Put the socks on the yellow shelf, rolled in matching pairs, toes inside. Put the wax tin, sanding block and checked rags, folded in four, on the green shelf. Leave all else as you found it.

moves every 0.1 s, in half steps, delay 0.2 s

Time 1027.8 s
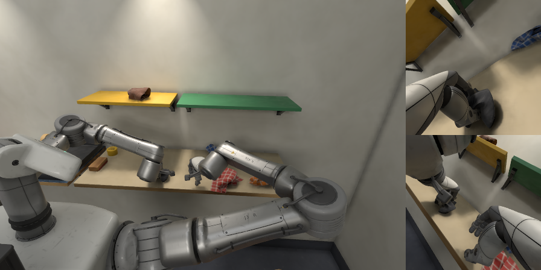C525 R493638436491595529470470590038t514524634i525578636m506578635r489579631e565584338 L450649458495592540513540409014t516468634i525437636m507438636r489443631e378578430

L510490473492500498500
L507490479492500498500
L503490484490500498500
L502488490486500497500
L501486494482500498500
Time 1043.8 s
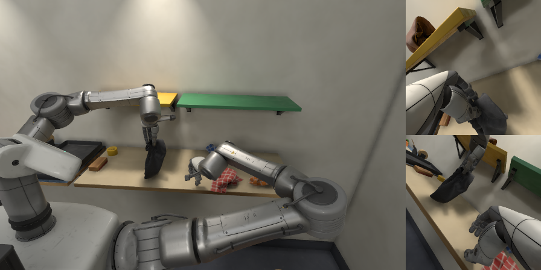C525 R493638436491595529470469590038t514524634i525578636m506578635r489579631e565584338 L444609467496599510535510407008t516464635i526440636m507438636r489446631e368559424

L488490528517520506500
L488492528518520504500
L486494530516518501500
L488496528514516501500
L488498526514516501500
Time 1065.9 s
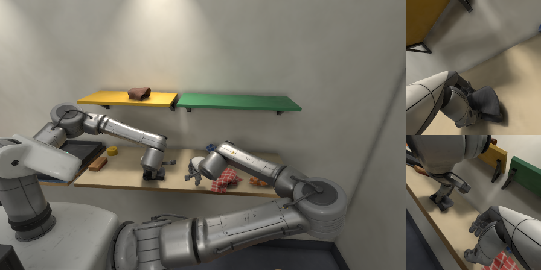C525 R493638436491595529470469590038t514524634i525578636m506578635r489579631e565584338 L441649459489596525539527412014t516465633i525435635m507434635r488436632e379569427

L501500494507500504500t502478491i498515494m500508497
L499500494507500504500t501482494i499513496m500507498r500502500
L499500496508500502500t501484495
L499500496506500501500t501487496i498511497m500507498r500503499
L499500494505500503500t500490497i498509497m500506498
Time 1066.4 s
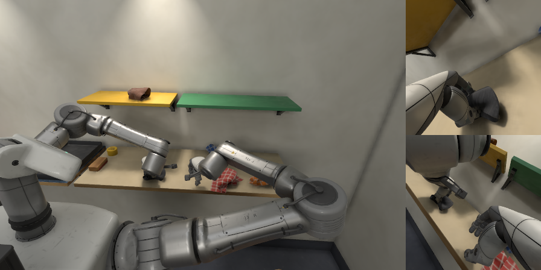C525 R493638436491595529470469590038t514524634i525578636m506578635r489579631e565584338 L441649459486594532538534414009t517462632i525437635m506437635r488440632e383569426

L499500494505500503500t500493499i499507498m500505499r500503499
Lt500498500i500505499m500504499
L498500498502500500500t499503501i500502500m500502500
Li500503499m500503499
Lt500501500
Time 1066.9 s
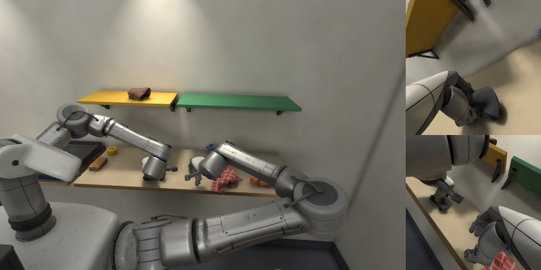C525 R493638436491595529470469590038t514524634i525578636m506578635r489579631e565584338 L442649458485592536537539416011t516464634i525436636m507437636r488443631e385569425

hold
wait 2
L498496500495500497500t500498500i499504499m500503499
L498490500489500496500t501491498i498508498m500505498
L498486500485500493500t502482495i498513496m499508497
L496482499482500490500t502476492i498515494m499509496
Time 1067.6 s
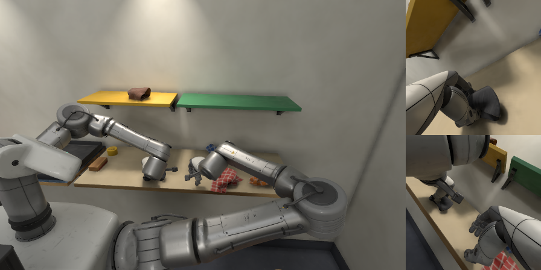C525 R493638436491595529470469590038t514524634i525578636m506578635r489579631e565584338 L442649458486593533538536415013t516466634i525437636m507438636r488443631e383568425

L496480499478500489500t502479493i498513495r500502500
L496482499477500491500t501484495i498510496m500506497
L496486501477500491500t501490497i498506498m500505498
L495488503478500489500t501490497
L495490503478500489500t501491498
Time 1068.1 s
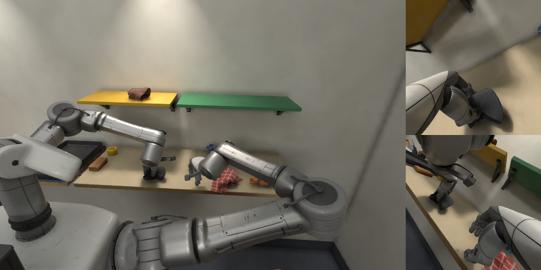C525 R493638436491595529470469590038t514524634i525578636m506578635r489579631e565584338 L442645457493599516540517410009t516465634i525439635m506439636r488445631e374568428

L495492503476500489500t501492499i499505499m500504499
L497492504476500489500t501492498
L495494505476500489500t501491498r501501500
L493494505476500489500t501492498r501502500
L493496505476500489500t501493499i500504499
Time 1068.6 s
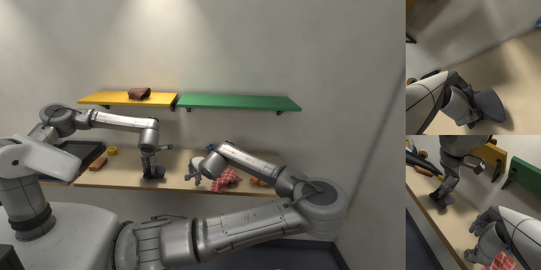C525 R493638436491595529470469590038t514524634i525578636m506578635r489579631e565584338 L442643458503600494541494409011t516466635i525439636m506440636r488445631e365572430

L494498507476500489500t501494499
L492502507476500489500t501494499m500503499
L492504509476500489500r500501500
L492506511478500489500t501494499
L492506509480500490500
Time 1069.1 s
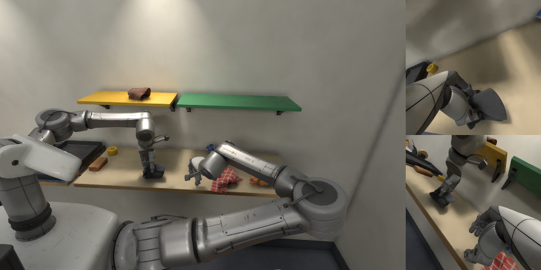C525 R493638436491595529470469590038t514524634i525578636m506578635r489579631e565584337 L441643459511596474539472412011t515467635i525440636m506440636r489447632e360577433

L492506507484500490500
L492508507487500493500
L495510505491500494500
L498510502493500496500
L498508502
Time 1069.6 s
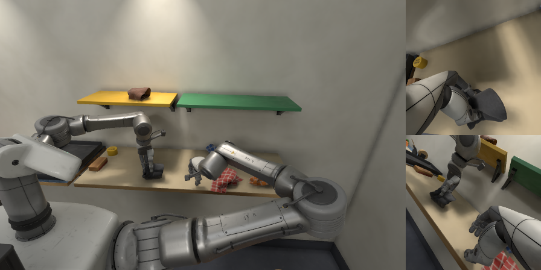C525 R493638436491595529470469590038t514524634i525578636m506578635r489579631e565584337 L439645461519588457536453419012t515468635i525440636m506440636r489447632e355585435

L496504501498500500500r500501500
L496502499
hold
hold
hold
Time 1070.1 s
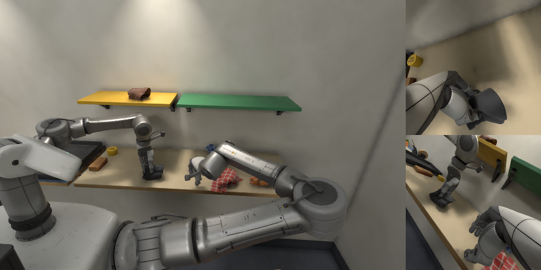C525 R493638436491595529470469590038t514524634i525578636m506578635r489579631e565584337 L439647461520587455535450421012t515468636i525440636m506440636r489448632e355587435

L498498498
hold
L498498498502500500500t501494498
L498496498513500505500t501496499i500499500m500498500r499495500
L496494497525500509500t500500499i500492500m500492500r500490500
L496492497528500512500t500502499i500489499m500488499r500478502
L496494497528500512500t500503499i500490499m500489499r500484500
L498494498530500512500t500503499i500493499m500494499r500492499
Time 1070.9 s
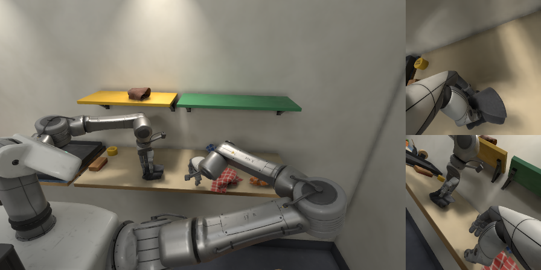C525 R493638436491595529470469590038t514524634i525578636m506578635r489579631e565584337 L439647462515593467538464415019t515469635i525433636m506433636r489437632e356582434

L498494498530500514500i500497500m500498500r500498498
L499494496530500514500i499500500
L497494495530500512500i500501500
L496496497528500512500t500499500i499500500r500501500
L496496497526500512500t500494500i500502500m500501500r500504500
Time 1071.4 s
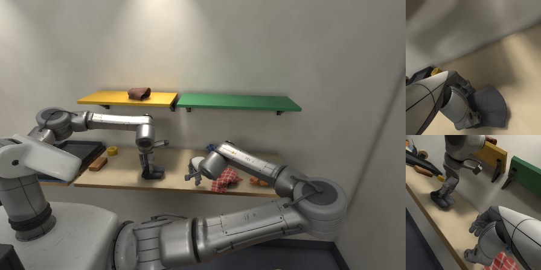C525 R493638436491595529470469590038t514524634i525578636m506578635r489579631e565584337 L438646463504600491540490409028t515471634i525427635m507427635r489428631e361575432

L498496498517500508500t501489498i500504499m500502499
Lt501487497i500506498m500503499r500503500
Lt500492498i500505499m500503499r500503500
Lt499499500i500501500
Lt499504501i500498501m500500501
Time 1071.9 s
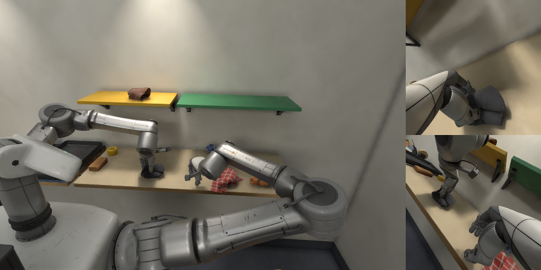C525 R493638436491595529470469590038t514524634i525578636m506578635r489579631e565584338 L438645463498600506540507409013t517461632i525432634m507430634r489432631e367570430

Lt499503501i500499501m500500501r500501500
L499494496t499505501i500497501m500498501r500498500
L499490496t498511501i500492500m500492500r500490501
L499484494t497517501i500486500m500486500r500489500
L500480492t497516500i500487500m500487500r500485500
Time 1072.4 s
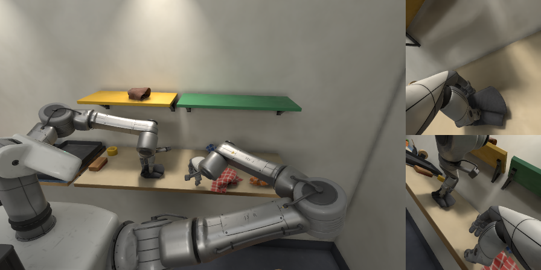C525 R493638436491595529470469590038t514524634i525578636m506578635r489579631e565584338 L438645463498600506540506409023t516468634i525428635m507428635r489431631e367570430

L502478490r500489500
L502476490r500492500
L500478492
L499484494
L499490496
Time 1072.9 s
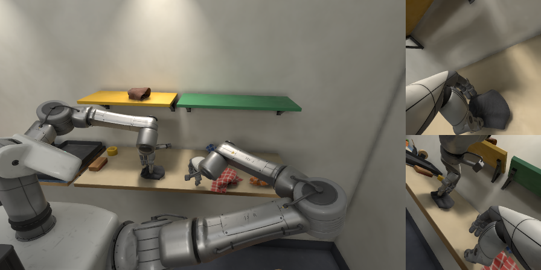C525 R493638436491595529470469590038t514524634i525578636m506578635r489579631e565584338 L439639461498600506540506409052t513484634i525415635m507415635r489414632e367567428

hold
hold
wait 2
L498500500502506500500i500499500m500499500
L500504502506514501500t499504500i500496500m500496500r500496500
L500506502508520502500t499507500i500492500m500493500r500493500
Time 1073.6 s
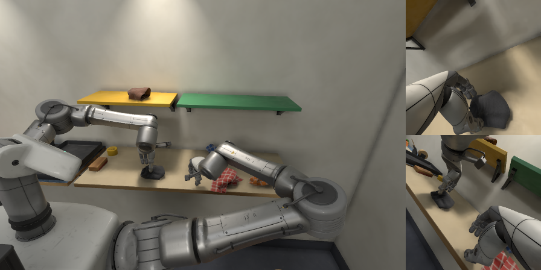C525 R493638436491595529470469590038t514524634i525578636m506578635r489579631e565584338 L439638461498600506540506409052t513484634i525415635m507415635r489414631e366566428

L497506504507522504500t498510500i500490500m500490500r500490500
L497508504508524502500t498509500i500490500m500490500r500490500
L500510502506524501500
L500510500506518501500
L500510500506512501500
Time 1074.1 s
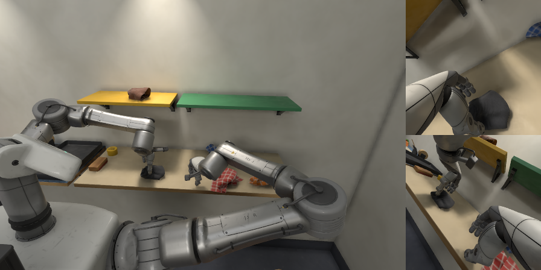C525 R493638436491595529470469590038t514524634i525578636m506578635r489579631e565584338 L439641462498599513521513403075t511494634i525403635m507403635r489403632e363566428

L500514500504506499500
L498518498502502498500
L496522497502500500500
L496524497502500500500
L498522498
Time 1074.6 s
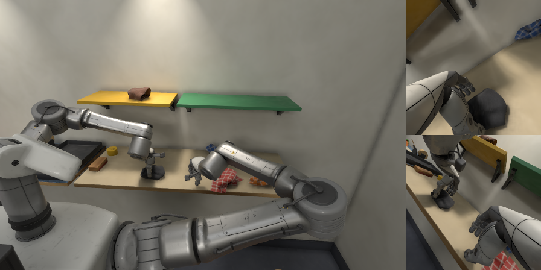C525 R493638436491595529470469590038t514524634i525578636m506578635r489579631e565584338 L439645463498599517513517402078t511496634i525402635m507402635r489401632e363568429

L498516498
L498508498502500500500
hold
hold
L498500498t500501500
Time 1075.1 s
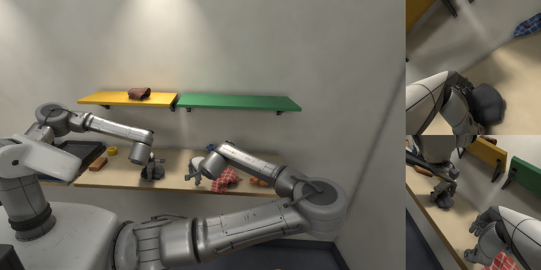C525 R493638436491595529470469590038t514524634i525578636m506578635r489579631e565584338 L439649463498598518513518403078t511496634i525402635m507402635r489401632e364570430

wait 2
L498500498504500499500t501496500i500504500m500503500r500503500
L498500498506500499500t501493500i500507500m500507500r500506500
L498500498508500502500t502489500i500510500m500510500r500509500
L498502498508500502500t502488500i500511500m500511500r500510500
L498502498508500502500t502488500i500511500m500511500r500511500
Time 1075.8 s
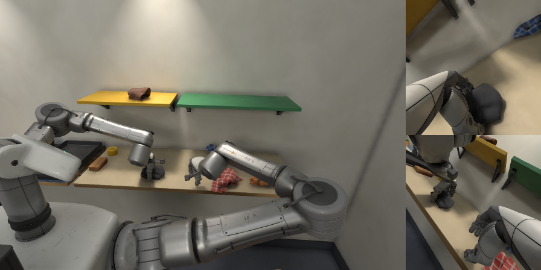C525 R493638436491595529470469590038t514524634i525578636m506578635r489579631e565584338 L439649462498598521513521403067t512491634i525408635m507408635r489407632e364570430

L496502499508500502500t502489500i500511500m500511500r500511500
L498502500508498500500t502490500i500511500m500511500r500511500
L498500500508498500500t501491501i500511500m500511500r500511500
L498500498508500502500t501492501i500511500m500511500r500512500
L498500498508500502500t501491500i500505500m500505500r500507500
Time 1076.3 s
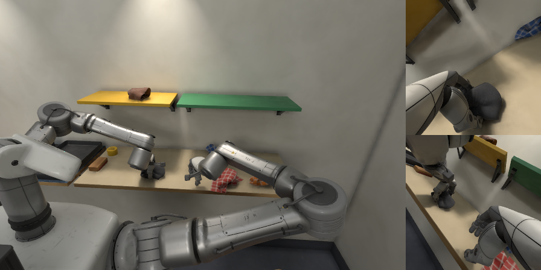C525 R493638436491595529470469590038t514524634i525578636m506578635r489579631e565584338 L439649462497596527514527405035t514476634i525425635m507425635r489423632e366569429

L498500498508500502500t502491500i500505500m500505500r500505500
L498500500508500502500t501495500i500504500m500504500r500504500
L498500498508500502500t501496500
L496500497506500499500t501493498i499505499m500503499r500504500
L496500497506500499500t502480494i498512496m500507497r500506500
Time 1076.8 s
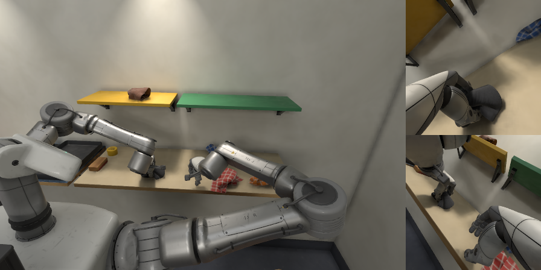C525 R493638436491595529470469590038t514524634i525578636m506578635r489579631e565584338 L440649463496594533513533407019t516468635i525433636m507432636r489433632e369568429

L498500500506500501500t503476492i498514495m499508497
L498498498508500502500t502482494i499511496m499506498
L499500496508500502500t501489497i499508498m500504499r500502499
L498500498506500501500t500498499i500503499m500502499
L498500498506500501500t500499500r500502500
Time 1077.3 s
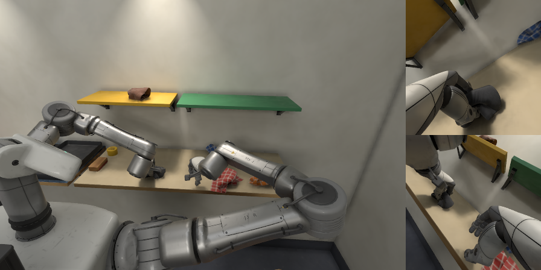C525 R493638436491595529470469590038t514524634i525578636m506578635r489579631e565584338 L439650462495592539512539409011t517462633i525435635m506434635r489439632e371568428

L496500497506500499500t500499500i500503499m500502499r500502500
L498500498508500500500t500499500i500502500m500502500
L498500498508500502500
L498500498506498501500
hold
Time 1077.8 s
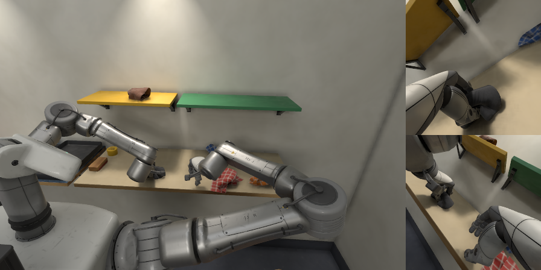C525 R493638436491595529470469590038t514524634i525578636m506578635r489579631e565584338 L439650462494590544512545411014t516464634i525434636m506434636r489440632e374568428

L498500500502500500500t500499500
hold
hold
L498494500498500500500t500495499i499505499m500503499
L496486497494500499500t501489497i499508497m500505498
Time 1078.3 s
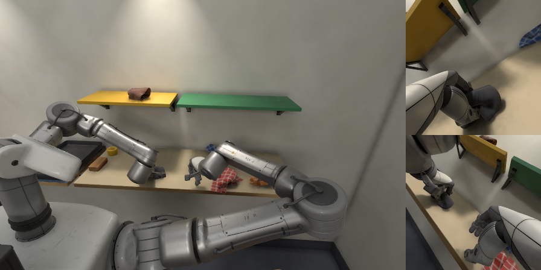C525 R493638436491595529470469590038t514524634i525578636m506578635r489579631e565584338 L439650462494589546512546412014t516464634i525434636m506434636r489440632e374568428

L496478497492500498500t502483494i498511496m500506497
L497472495492500498500t501484495r500501500
L497470495492500498500t501486496i498508497m500505498
L495468495490500498500t501485495i499509497m500506498
L491464492492500498500t501484495i499510497
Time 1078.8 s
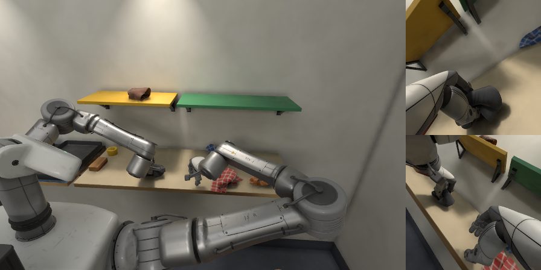C525 R493638436491595529470469590038t514524634i525578636m506578635r489579631e565584338 L439644462495592540513540409011t516463634i525437635m507435635r489441632e370565427

L484458488492502498500t501485495i499509497
L477454485492502498500t501486496
L469450483492502498500t501487496i498508497m499505498
L463448482494504501500t501488496
L459444481494504501500t501488497i499507498
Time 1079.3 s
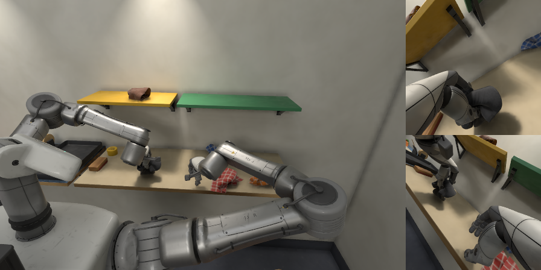C525 R493638436491595529470469590038t514524634i525578636m506578635r489579631e565584338 L435634459497594533512533406011t516463634i525437635m507435636r489441632e361558424

L459448481494504499500t501489497
L463454484494504499500t501489497
L470464488t501489497i499507498r500502500
L478474489496502501500t501490497i499506498m500504499
L489484494t501491498
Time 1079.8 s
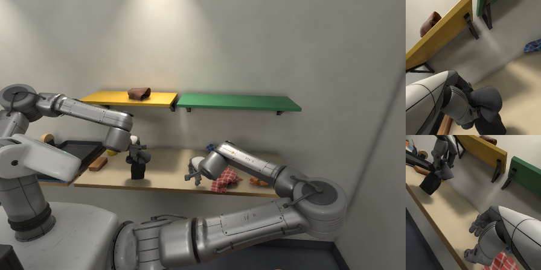C525 R493638436491595529470469590038t514524634i525578636m506578635r489579631e565584338 L425621454498596529509529405011t516463634i525437636m506435636r489441632e346551419

L495492497t501492498i499505498
Lt501492498
L498500498t501493498i499504499m500503499
Lt501493498
Lt501495499i499504499
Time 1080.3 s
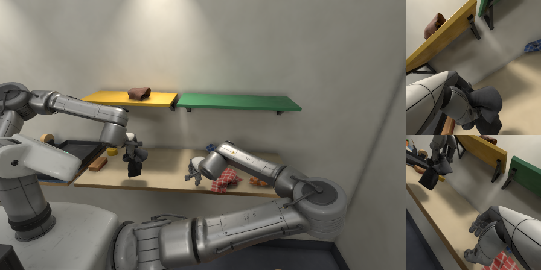C525 R493638436491595529470469590038t514524634i525578636m506578635r489579631e565584338 L424620454498596527508527404012t516464634i525437636m506436636r489442632e344550419

Li500503499m500502499
Lt500496499
hold
hold
Lt501494499
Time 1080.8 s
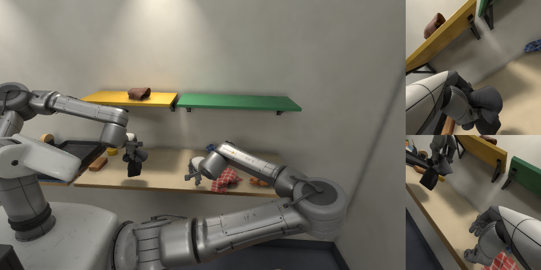C525 R493638436491595529470469590038t514524634i525578636m506578635r489579631e565584338 L424620454498596527508527404013t516465635i525436636m506435636r489442632e345550419

Li499504499m500503499
Lt501493499
hold
Lt501495499
R498492498e502498502 L498492498t501497499i500503499r500501499e502494500
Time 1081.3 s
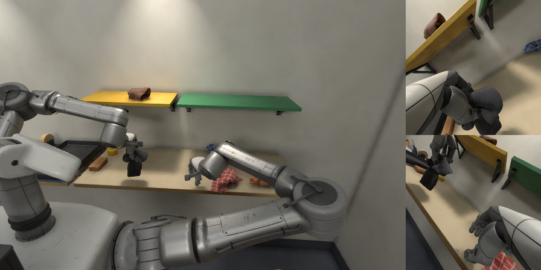C525 R493638436491595529470469590038t514524634i525578636m506578635r489579631e565584338 L424620454498596527508527404013t516465635i525436636m506436636r489442632e345550419

R498480498e502486502 L498480498e502482500
R498466498e501472504 L498466498e502468500
R496454497e501462504 L496454497e500460500
R496444499e500458502 L496444499e498456500
R498446498e500458502 L498446500e500456500
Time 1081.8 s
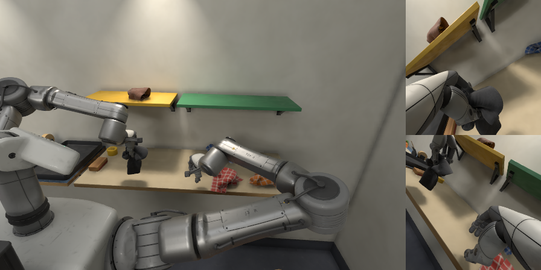C525 R493632436491595529470469590038t514524634i525578636m506578635r489579631e565578337 L424613454498596527508527404014t516466635i526437636m506436636r489443631e344544418

R498454498e502460502 L498454498e502458500
R498458498e502462502 L498458498t501495499e502460502
R498458500e501462504 L498458498e502462502
R498458500e501462504 L496456497e502460502
R496456497e502462502 L496456497e502460502
